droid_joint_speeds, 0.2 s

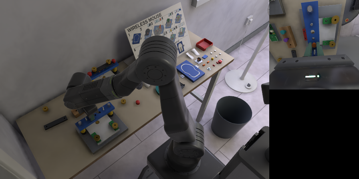R joints -42 27 93 0 60 131, 429 243 106, 0 0 -100, -100 -1 0, 15. Torso joints 365. Base. Camera -125 396 945, 51 -38 -77, -62 -79 -2

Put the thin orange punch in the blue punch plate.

[0.00, 0.00, 0.00, 0.00, 0.00, 0.00, 0.77, 0.000, 0.000, 0.000, 0.00]
